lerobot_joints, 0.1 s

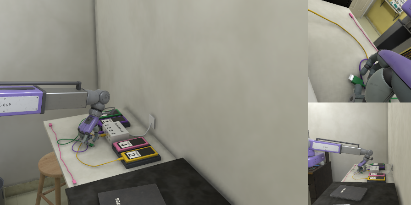R joints -17 78 180 -10 -111 166, 590 115 9, 5 -1 -100, -86 -50 -4, 8, tips 17 29 105, 18 67 105, 6 36 87, -9 31 79, -18 32 70. Torso joints 704. Base. Camera 263 -1152 781, 42 82 -39, 89 -45 3
{"j1.pos": -16.7, "j2.pos": 77.7, "j3.pos": 180.3, "j4.pos": -9.8, "j5.pos": -111.3, "j6.pos": 166.5, "grip.pos": 8, "thumb_x.pos": 17.1, "thumb_y.pos": 28.9, "thumb_z.pos": 104.5, "index_x.pos": 18.0, "index_y.pos": 66.7, "index_z.pos": 104.8, "middle_x.pos": 6.1, "middle_y.pos": 36.2, "middle_z.pos": 86.7, "ring_x.pos": -8.8, "ring_y.pos": 31.3, "ring_z.pos": 78.6, "little_x.pos": -17.9, "little_y.pos": 32.3, "little_z.pos": 70.1, "t1.pos": 703.9, "forward.pos": 0.0, "left.pos": 0.0, "turn_left.pos": 0.0}

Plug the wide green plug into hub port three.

{"j1.pos": -16.4, "j2.pos": 77.4, "j3.pos": 181.9, "j4.pos": -9.7, "j5.pos": -111.1, "j6.pos": 166.8, "grip.pos": 8, "thumb_x.pos": 17.6, "thumb_y.pos": 29.7, "thumb_z.pos": 104.3, "index_x.pos": 17.9, "index_y.pos": 66.6, "index_z.pos": 104.7, "middle_x.pos": 5.8, "middle_y.pos": 35.8, "middle_z.pos": 86.8, "ring_x.pos": -9.0, "ring_y.pos": 31.5, "ring_z.pos": 77.6, "little_x.pos": -17.3, "little_y.pos": 32.0, "little_z.pos": 70.0, "t1.pos": 703.9, "forward.pos": 0.1, "left.pos": 0.0, "turn_left.pos": 0.0}
